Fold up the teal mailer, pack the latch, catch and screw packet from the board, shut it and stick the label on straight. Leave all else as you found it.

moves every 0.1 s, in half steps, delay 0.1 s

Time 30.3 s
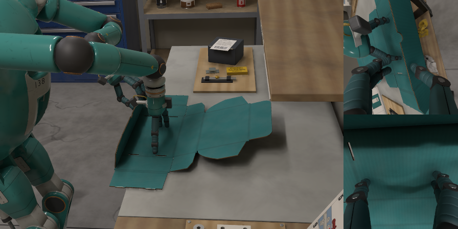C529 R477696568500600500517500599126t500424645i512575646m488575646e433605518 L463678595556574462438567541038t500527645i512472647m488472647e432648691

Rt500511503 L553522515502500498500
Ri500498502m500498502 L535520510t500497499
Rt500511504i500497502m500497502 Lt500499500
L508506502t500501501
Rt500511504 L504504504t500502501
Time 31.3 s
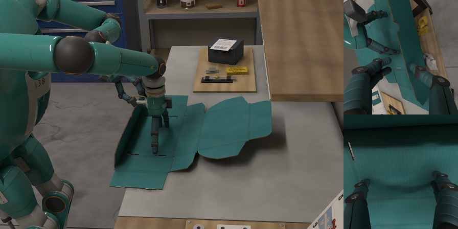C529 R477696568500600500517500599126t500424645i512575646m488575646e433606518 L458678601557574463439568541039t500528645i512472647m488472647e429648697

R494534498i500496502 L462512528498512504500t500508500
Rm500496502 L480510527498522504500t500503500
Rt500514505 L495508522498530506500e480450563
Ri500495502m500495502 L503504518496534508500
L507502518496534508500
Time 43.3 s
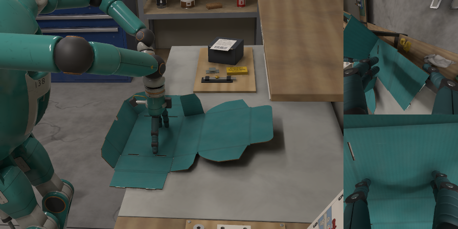C529 R477695568500600500516500599126t500425645i512574647m488574647e433605517 L470695634507574433494568573094t500557646i512445647m488445647e417622723

L504438500490506499500
L506436498488506499500
Ri500491503m500495501 L506438494486506499500t500499500e494480508
L507440486484508501500
Rt500515505 L511442481482508501500
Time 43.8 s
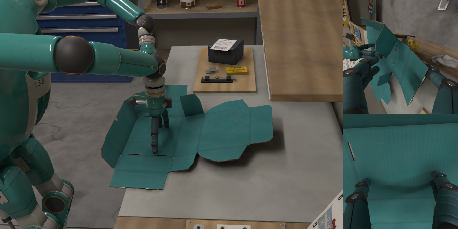C529 R477695568500600500516499599126t500425645i512574647m488574647e433605517 L470678634505566425498575566095t500557646i512445647m488445647e414618726

L514444475480508501500
Rm500496502 L514446471480508499500
L512450467478508501500
Ri500491502 L512454459476510501500t500498500
L513460455474510502500
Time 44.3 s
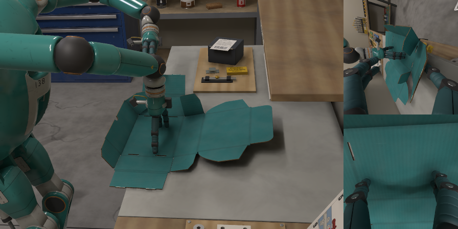C529 R477695568500600500516500599126t500425645i512574647m488574647e433605517 L472662626498551414502586551095t500558645i512445647m488445647e417622723

L515466449474510502500e526532471
L513474445476510503500t500498500
L514482439478510501500
L514492437478510503500e527562449
Ri500492503 L516500435480508503500e525564445
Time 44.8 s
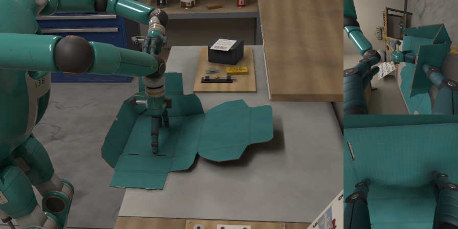C529 R477695568500600500516500599126t500424645i512574646m488574647e433605518 L474654611489530405505595530094t500556645i512445647m488445647e424633713

Rm500496501 L516512437482504503500
L515522441482502503500
L513526455486500501500e505550456
Ri500492504 L510522473492498502500e498540470
L508504500506498500500t500509500i500492500m500491500e500502500
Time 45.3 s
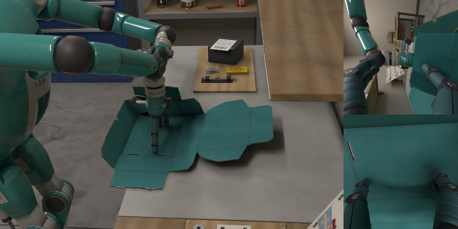C529 R477695568500600500516500599126t500424645i512574646m488574646e433605518 L476657597485516402504599515092t500555645i512445647m488445647e427646701

L506484530526500496500t500522499i500484500m500484500
Rm500497502 L507474552541500492500t500524498i500483500m500483500
L508478565549500493500t500515498i500488499
L509490557540500494500t500503500i500495500m500495500
Rt500514505 L506496528520500497500
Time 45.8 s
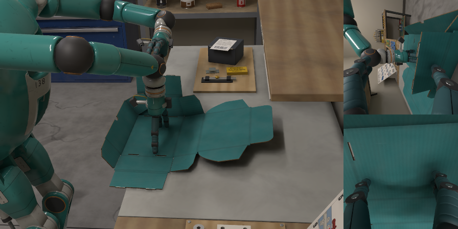C529 R477695568500600500516500599126t500425645i512574647m488574647e433605517 L478653608487544411508590543126t500578644i512427646m488427647e429628710

hold
hold
Ri500492502
Lt500498501
hold
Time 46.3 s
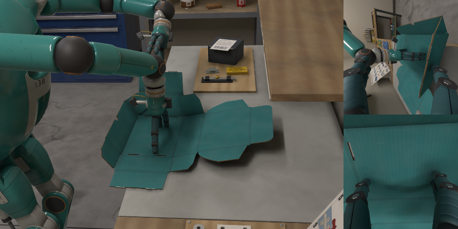C529 R477695568500600500516500599126t500424646i512574647m488574647e433605517 L478653610487548413509587548126t500576645i512426647m488426647e429627710

L506502498
Rm500497501
hold
hold
Rt500514505 L508524531518500499500
L512550561534500496500e495464516
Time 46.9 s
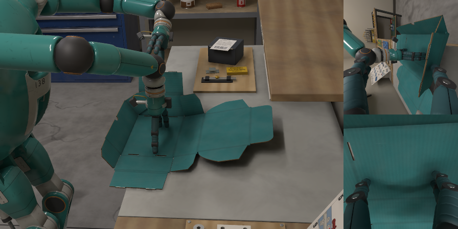C529 R477695568500600500516500599126t500424645i512574646m488574647e433605517 L478653611487549414509587549126t500575646i512426647m488426647e429626711

Ri500493503 L514566575540500494500e493464518
R496532498 L514564569540500494500t500501500e497472510
R496514498 L512520539538500494500e510462499
R496492496504500502500t500511502i500492501m500494500 L510464501536500494500
R503470486510502499500t500513500i500487500m500488500 L506444474538500494500
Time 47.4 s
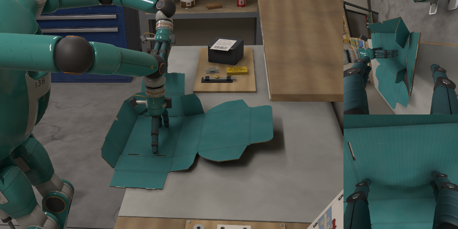C529 R477695568499600500516500599126t500427647i512573647m488574647e433605516 L481664626491577437513564576126t500576646i512426647m488426647e431615711

R512452473520508493500t500508498m500489499 L498454458538500494500
R521450449533516488500t500505497i500492498m500490499 L492484427540500494500
R528458432545520487500t500504498i500491499m500490499 L488510399540500494500
R535462420551524485500t500505500i500496500m500495500e430508388 L487526385540500494500e564478370
R537462418551524483500t500505500i500499500m500499500 L487530387540500494500
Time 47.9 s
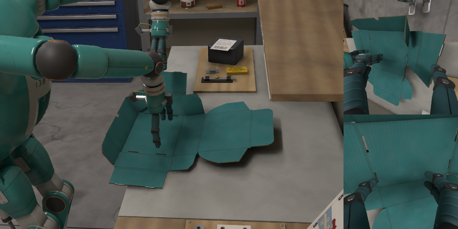C529 R482683556511596527527472592098t500441645i512556646m488556646e421602493 L480658608496595468516532593126t500576646i512426647m488426647e446605688

R537460420551524481500t500506502i500491501m500491501 L488536399536500494500
R537466418551526481500t500499500i500497500m500497500 L487546413530500496500
R543478418545522485500t500502500m500498500 L492556433522500497500
R551498423535518488500t500508500i500494500m500494500 L493566451516500497500
R558530433520510493500t500502500i500501500m500501500 L496576472510498499500
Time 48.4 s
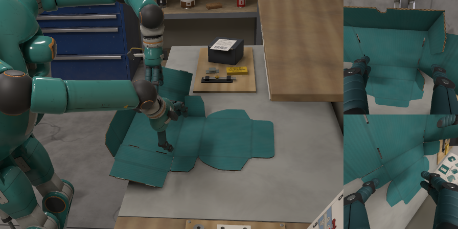C529 R493673535535573559536431563090t500445646i512552647m488552647e405613477 L477669585500600496516504599126t500576646i512426647m488426647e451607657

R561554443508504496500i500502500 L499582486e498538472
R542562466t500497499m500504500 L500584498e497540488
R521554485 L500580500e496540494
R506532494 L498566502
L498550500
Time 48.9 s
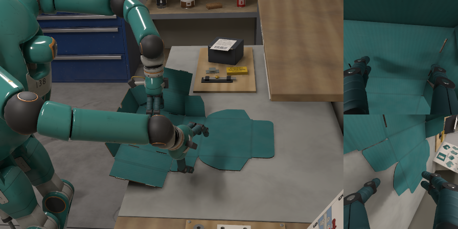C529 R504684525538568563535426558089t500446645i512553647m488553647e410625483 L476690583501600499516501599126t500576646i512426647m488426647e450617652

L500534500
L500528500
L498522500
L498524502t500499500
L498526502
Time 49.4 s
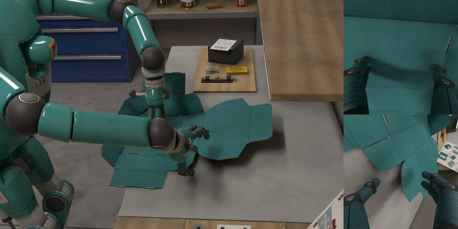C529 R504684524539568562535427558089t500446645i512553647m488553647e410625483 L476695582502600498516501599126t500577645i512426647m488426647e450620652

Lt500497501
hold
Lt500496502
hold
Lt500495502
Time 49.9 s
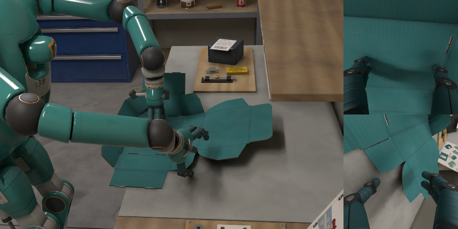C529 R503685525539568562536427558089t500446645i512553647m488553647e410625483 L476696582501600498516502599126t500577644i512426647m488426647e450620652

R506500498
R508498496 Lt500494502
R506498498 Lm500501500
Lt500493503i500501500
Lm500501500
hold
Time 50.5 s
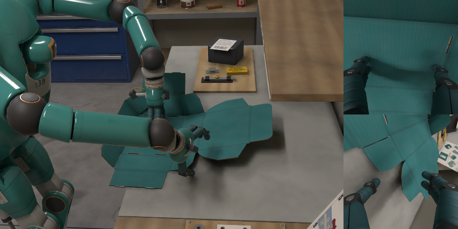C529 R504685524539568562535427558089t500446645i512553647m488553647e410625484 L476696582501600498516502599126t500577644i512425646m488425646e450620652

R502502502 Lt500492503
R501504512 L498528502
R503506522e504494504 L498530502t500491504m500502501
R506506536e510494509 Li500502501
R510504543e511496511
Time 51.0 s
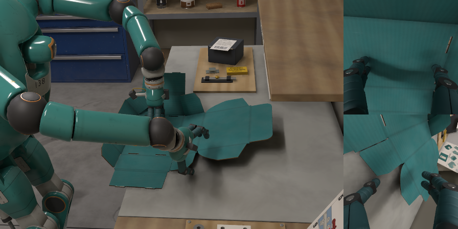C529 R504685529539568562535427558090t500446645i512553647m488553647e411625485 L476696583502600498516501599126t500577645i512425646m488425646e450620651

R508508543 Lt500490504
R502502534
R491494523 Li500502502
R481484521t500502501 Li500503502
R476472527t500503501 Lt500489504m500503501
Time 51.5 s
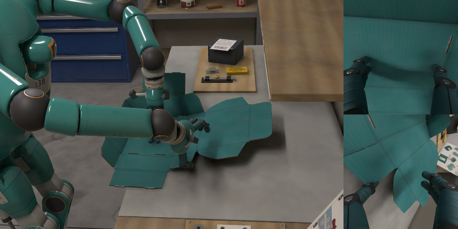C529 R504683534540569561534427560092t500444645i512553647m488553647e412622484 L476696582501600498516501599126t500577645i512425647m488426646e450620652

R474466537
R475468547506502504500t500504501 Lt500488504
R481476553
R498474542t500503501e504474500
R501480544e514478509 Lt500488504m500503502
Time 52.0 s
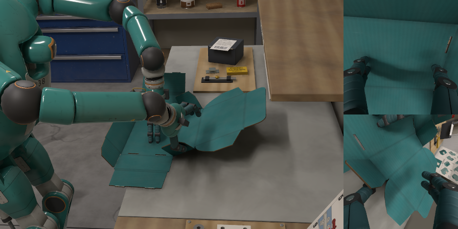C529 R499675544539568562536427558090t500445646i512553647m488553647e411615482 L476696583501600499516501599126t500576645i512425646m488425646e450620652

R507490549e519486517
R511504549 Li500504501
R515514547t500503500 Lt500487505
R516526541 Li500505502m500504502
R516532531
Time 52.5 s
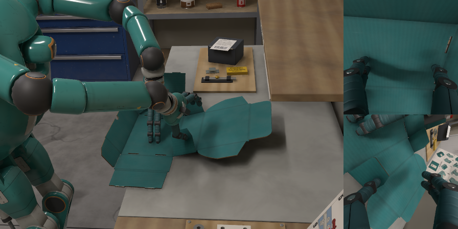C529 R502676556539568562536427558088t500448646i512553647m488553647e416615488 L476696583502600499516501599126t500576645i512425646m488425646e450620652

R513532523t500501500
R509520511t500500499 Li500505502
Rt500499500 Lt500486505m500505502
hold
R502492496t500498500 Li500506502
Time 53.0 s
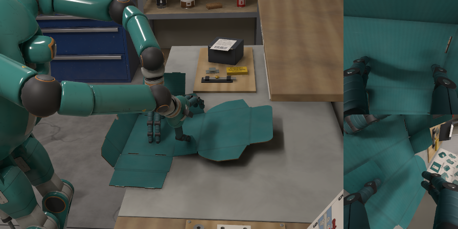C529 R503680560539568562536427558087t500448646i512553647m488553647e418618491 L476696583502600498516501599126t500576645i512425646m488425647e450620652

R500466498t500498500
R496446498t500498500
R488442497500498502500t500498500e491454483 Lt500485505
R473452490502496504500t500507500i500494500m500494500e481458477 Lm500505501
R447468481502494506500t500512500i500489500m500489500
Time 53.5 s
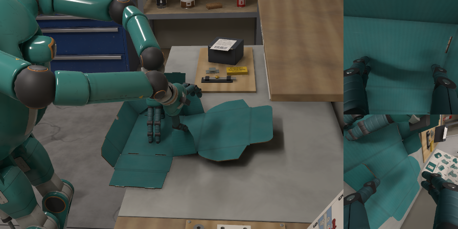C529 R499667559538568563536427558088t500447646i512552647m488552647e416609486 L476696583502600498516501599126t500576645i512425646m488425647e450620652

R422486469502492508500i500489500m500489500 Li500506503
R402498462503488512500t500508500i500489500m500488500
R392502460503486514500i500489500m500489500 Lm500506502
R388506459503486514500t500503500i500495500m500495500e427482448 Lt500485505
R390506460503488512500t500503500i500495500m500495500 Lt500484505i500507502
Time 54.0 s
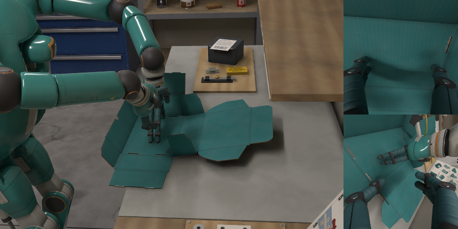C529 R472665550525570567537429560060t500459646i512536647m488536647e399604472 L476696583501600498516501599126t500576645i512425647m488426646e449620651

R390506458503488512500t500504500i500497500
R390510463501488512500t500505500
R389520475501490510500t500505500 Lm500505503
R401534488502494506500t500505499i500496499m500496499e439484478 Li500507503
R422546497t500502500i500499500m500499500
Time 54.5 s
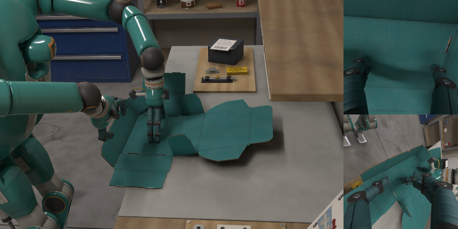C529 R442669543514571570538431562051t500465646i512533647m488533647e379600463 L476696583502600499516501599126t500576645i512425646m488425646e450620651

R450556503500498502500 Lt500484505
R482562505i500501500 Li500508503m500506502
R504556504 Lt500484505
R510532501
R506512498 Lt500483505m500507502
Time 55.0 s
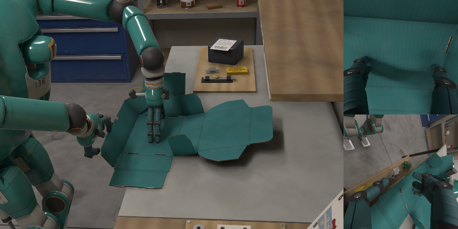C529 R436682544512571570538432563050t500466646i512533647m488533647e379605463 L476696583502600499516501599126t500576645i512425646m488425647e450620652

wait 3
Li500509503
R502504500
Lm500507503
Lt500482505
hold
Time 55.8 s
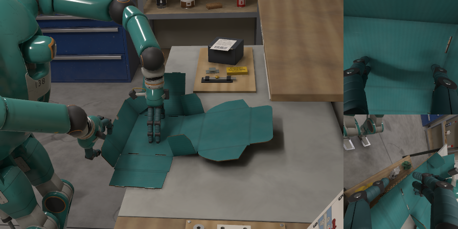C529 R436683544512571570538432563050t500466646i512533647m488533647e379605463 L476696583502600499516501599126t500576645i512425646m488426646e450620652

Li500509504
R504502498
R514502497 Lt500482506
R528502496
R538492496 L498532500t500482506i500510503
R544480497
R546474503e525494510
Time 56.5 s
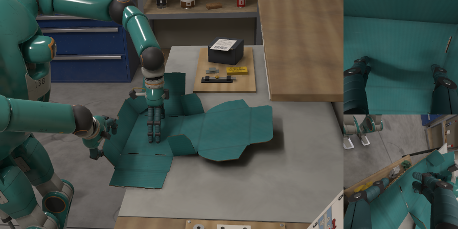C529 R441681543512571570538432563050t500466646i512533647m488533647e382606464 L476695583502600498516501599126t500576645i512426647m488426647e450620652

R545474511e529494512 Lt500481506m500507503
R543478523t500501499e533498514
R538482532t500502499e535500516
R532486542t500503499e537502518
R525492546e537502518 Lm500507502
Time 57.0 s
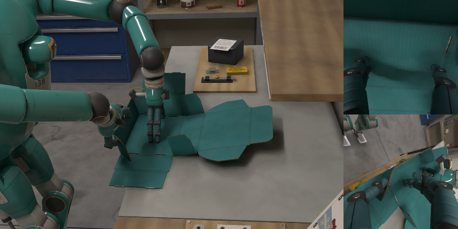C529 R452675549512571570538432563053t500463646i512533647m488533647e391605468 L476695583502600498516501599126t500576645i512426646m488426647e450620652

R515498549t500505499
R507504550
R499510550t500505500
R489520545
R480524539
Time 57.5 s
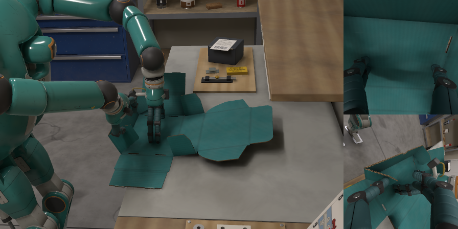C529 R453675562512571569538432563048t500467645i512533647m488533647e400606472 L476695583502600498516501599126t500576645i512426646m488426646e450620652

R474524529
R481518515
Rt500499500
R502504500t500498500 Li500510504
R504500498
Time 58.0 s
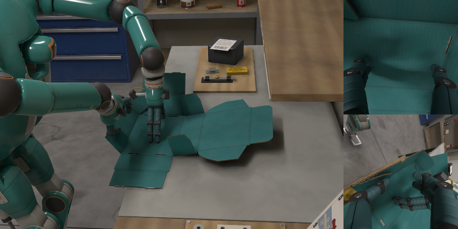C529 R449679567513571569538432563047t500469645i512533647m488533647e401607473 L476695583502600498516501599126t500576645i512426646m488426646e450620652

R502482492t500497500e492484496
R501456486e483470489
R501442482e477466487
R501442482502500502500t500496501i500502500m500503500e475470486
R511448481506504508500t500489500i500511500m500511500
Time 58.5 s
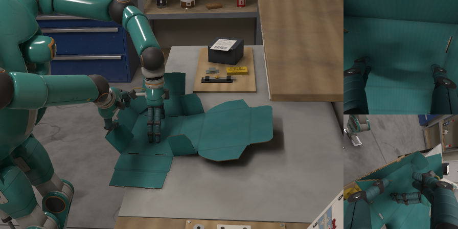C529 R448669565513571569538432563050t500466645i512533647m488533647e396601471 L476695583502600498516501599126t500576645i512426647m488426647e450620651

R521462483511510515500t500481500i500519500m500519500 Li500510503
R533482484519520525500t500478500i500525500m500525500
R543496484524526533500t500478501i500525500m500523500
R549504485528530538500t500485500m500517499
R551506487530530538500t500489499 Lm500507503
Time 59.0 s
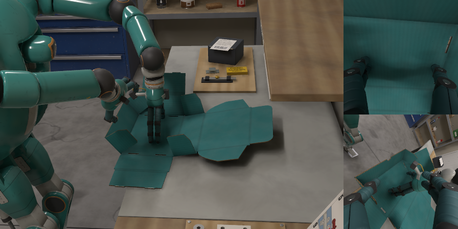C529 R455662561511562578560433544104t500439646i512561647m488560647e395605470 L476695583502600498516501599126t500576645i512426646m488426647e450620651

R551506487530532540500t500494499e504554502
R551506487530532540500e500566504
R551508487530532538500t500499500e498572506
R551506487528532538500e496572508
R549508489528532540500t500501500e495572512
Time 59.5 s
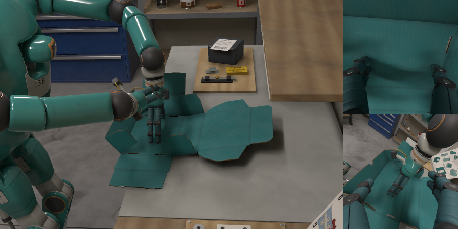C529 R468662558517543589588453506117t500432645i512566647m488566646e396622471 L476695583502600498516501599126t500576645i512426646m488426647e450620652

R549506489530532538500e493570514
R549506489530532538500e493568518
R549508487530530540500e493564520 Lt500482506
R551504487530532538500e495560522
R549506489530532538500e493558524 Lm500507502
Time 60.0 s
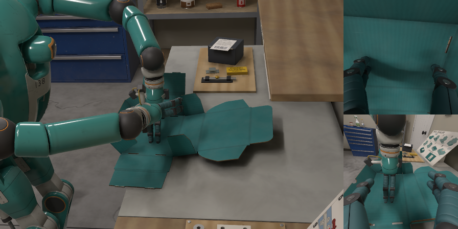C529 R481663554530526592595491471116t500433645i512566647m488566646e394639476 L476695582502600498516501599126t500576645i512426646m488426647e450620652

R549506489528532540500e495548522 Li500510504
R549506489528530538500e499532518
R533506492521522525500e499520512
R514504497507510510500e498508504
hold
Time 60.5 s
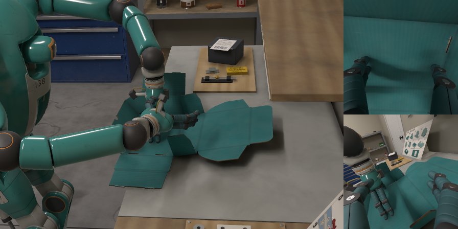C529 R491663552546517587583526451116t500433645i512566647m488566646e393647480 L476695583502600498516501599126t500575646i512426647m488426647e450620651

hold
R504502498 Lm500506502
Li500510503
R506514498t500499500i500501500m500502500
R510540497 Lt500483505
R512560497502500502500m500501500
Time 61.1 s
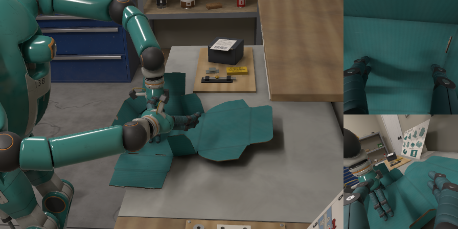C529 R492666552546517587583526451118t500432645i512567647m488567646e394649482 L476695582502600498516501599126t500576646i512426647m488426646e450620651

R510566497
R502554500
R486530501498498498500 Lm500505503
R472508500494494494500
R464498500493490488500
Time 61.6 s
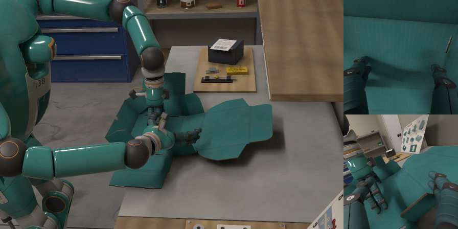C529 R489676552545517588585524452119t500432645i512567647m488569646e392654485 L477695582502600498516501599126t500576645i512426646m488426647e450620651

R462496500493486486500e481494483
R460498500495482488500m500498501
R460498498496482492500 Lm500506502
R462500496498482494500m500496502
R462502496500482496500
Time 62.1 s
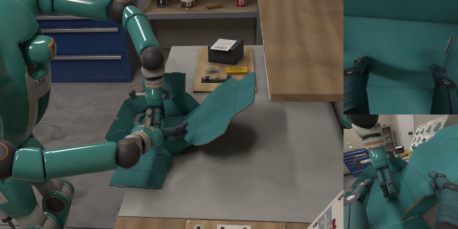C529 R478674552533517593593511465120t500432645i512567647m488571646e388653481 L477695583502600498516501599126t500576645i512426646m488426647e450620651

R460504496500482498500m500494502
R460504498500484502500 Lm500506502
R460506498502484506500m500493502
R460508498504486508500m500493502
R460512502503492512500m500493502
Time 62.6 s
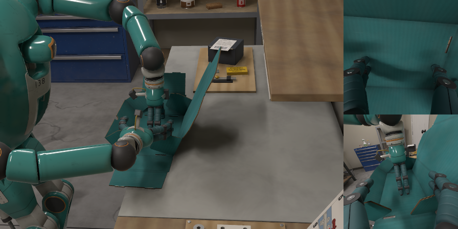C529 R467674551519517597597510479119t500432645i512567647m488569646e385653479 L477695582502600498516501599126t500576645i512426646m488426647e450620651

R466512504503496514500e481494485 Lm500506502
R482510501
R496506500
hold
Rm500498501
R502508498500500500500m500500499
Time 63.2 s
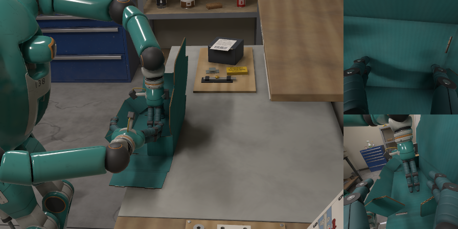C529 R462675552516517597597515481117t500431645i512567647m488565647e382652477 L477695582502600498516501599126t500576645i512426646m488426647e450620651

R502512496499498490500m500501500
R502516496497496482500
R502518496497494480500m500501500 Li500509504
R502518496497496484500t500503500i500498500m500499500
R506514498t500507502i500496501m500495501
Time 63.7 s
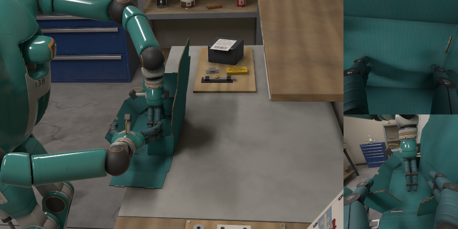C529 R462677551516517597599499484117t500432645i512567647m488567647e382654479 L477695583502600498516501599126t500575645i512426647m488426647e450620651

R508510498t500514503i500490502m500490502
R510510499t500522503i500484503m500483503 Lm500506501
R510512499502502502500t500526501i500480502m500479502
R510512499t500521499i500484501m500482501
R508512498500502504500t500515498i500488500m500486500 Lt500484506
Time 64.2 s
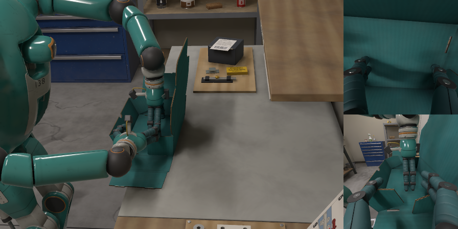C529 R464678551517517597599498484070t500460648i512547650m488548649e383655480 L477695583502600498516501599126t500575645i512426647m488427646e450620651

R508512500500502502500t500511497i500490498m500488498 Lm500504502
R510512501t500511496i500488497m500487497 Li500509503
R510512499502504502500t500513495i500486496m500485496 Lt500484505m500503502
R510512499500504502500t500507497i500491497m500491498 Lt500485505
R510514499500502500500t500496500i500500499m500501499
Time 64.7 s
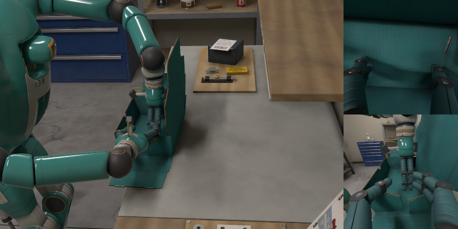C529 R465679551519517597598497481037t500476643i512530646m488530646e383655480 L477695583502600499516501599126t500575646i512426647m488427647e450620651

R510514499500502498500t500489502i500505501m500505501 Lm500503502
R508514498500502498500t500483502i500512501m500512501 Li500509502
R508514496498502498500t500489502i500506501m500508501 Lt500486504m500502501
R508516496498502498500t500490501i500505500m500509501 Li500509502
R508520496500502498500t500495501i500499500m500505501
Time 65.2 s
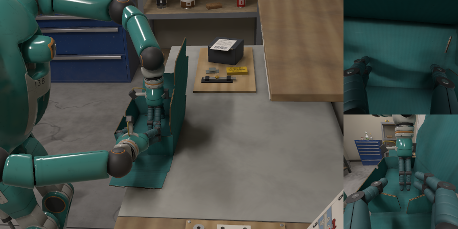C529 R466678551521517596598492480058t500462645i512538647m488536647e383656481 L477695583502600498516501599126t500575646i512427646m488427647e450620651

R508520498500502498500i500499500
R508522498498502498500t500501500m500499500 Lt500487505m500502501
R506522496498502498500t500511498i500493499m500492498 Li500508503
R506524496500502496500t500520496i500486498m500484497
R506524498500502496500t500525493i500480496m500479496 Lt500487504m500501501
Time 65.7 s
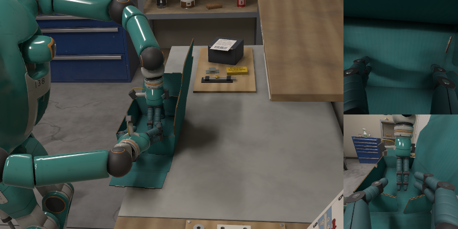C529 R468679551523517596597486479044t500471644i512532646m488531646e383657481 L477695583502600498516501599126t500575646i512427646m488427647e450620651

R506520498500502498500t500516496m500486498
Rt500502500i500496499m500497500 Li500507503
Rt500492504i500505502m500506502 Lm500501500
R506514498t500488504i500509503m500509502
Rt500489503i500508502m500509502
